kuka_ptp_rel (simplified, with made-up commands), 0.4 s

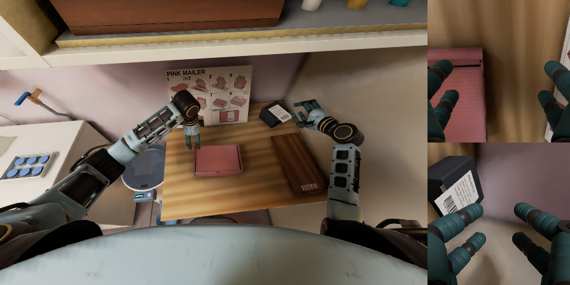R joints 0 20 21 103 56 -51 -37, 580 -379 1061, 90 23 -38, 37 9 93, 30, tips 18 -23 131, 19 23 131, -19 23 131, -19 -23 131. L joints 44 21 -54 94 41 -100 -125, 491 87 983, 13 1 -99, 99 5 13, 92, tips 18 54 131, 19 -54 131, -19 -54 131, -19 53 131. Torso joints 835. Base. Head 0 58. Camera 122 -1 1521, 53 0 -85, 0 -100 0

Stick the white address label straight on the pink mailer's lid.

R: PTP_REL {A1 -0.09, A2 -0.11, A3 -0.11, A4 -0.26, A5 0.11, A6 0.32, A7 -0.33}
R: GRIP(30.0)
L: PTP_REL {A1 2.77, A2 -0.26, A3 1.94, A4 2.39, A5 2.40, A6 -4.90, A7 0.84}
SET_torso({t1 -35.5})
